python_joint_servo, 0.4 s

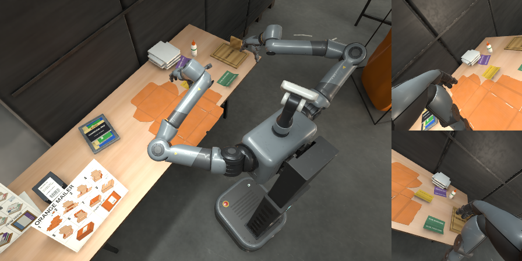R joints 3 119 10 127 94 -54 48, 523 -308 1200, 0 0 -100, 100 0 0, 96, tips 17 -13 122, 29 106 123, 6 107 125, -18 107 121. L joints 71 61 -38 124 68 -102 68, 542 118 1252, 0 -1 -100, -100 0 0, 96, tips 17 13 122, 29 -106 123, 6 -107 125, -18 -107 121. Torso joints 709. Base. Camera -192 567 2237, 43 -29 -86, -61 -79 -4
right.servo_j([0.045, 2.082, 0.180, 2.221, 1.640, -0.951, 0.844])
right.gripper.move(0.096)
right.move_thumb(0.017, -0.013, 0.122)
right.move_index(0.029, 0.106, 0.123)
right.move_middle(0.006, 0.107, 0.125)
right.move_ring(-0.018, 0.107, 0.121)
left.servo_j([1.244, 1.072, -0.662, 2.160, 1.186, -1.772, 1.192])
left.gripper.move(0.096)
left.move_thumb(0.017, 0.013, 0.122)
left.move_index(0.029, -0.106, 0.123)
left.move_middle(0.006, -0.107, 0.125)
left.move_ring(-0.018, -0.107, 0.121)
torso.move(0.709)
base.move(0.000, 0.000, 0.000)

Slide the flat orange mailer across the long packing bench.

right.servo_j([0.050, 2.076, 0.175, 2.223, 1.636, -0.955, 0.843])
left.servo_j([1.246, 1.071, -0.664, 2.160, 1.186, -1.773, 1.193])
base.move(0.000, 0.000, 0.165)
